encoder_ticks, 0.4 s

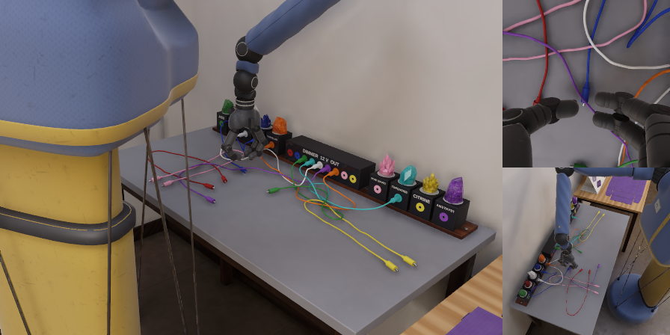R joints 85 24 -128 101 -51 -12 -158, 653 -110 49, 0 0 -100, 79 -61 0, 19, tips 0 -21 158, 15 20 160, -15 20 160. Torso joints 920. Base. Camera -837 -650 723, 86 30 -41, 34 -94 2
3017,2322,591,3198,1468,1912,252,19,0,-21,158,15,20,160,-15,20,160,920,0,0,2048

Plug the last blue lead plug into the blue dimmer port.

3005,2320,588,3186,1477,1909,242,19,0,-22,159,15,20,160,-15,20,160,920,0,0,2048
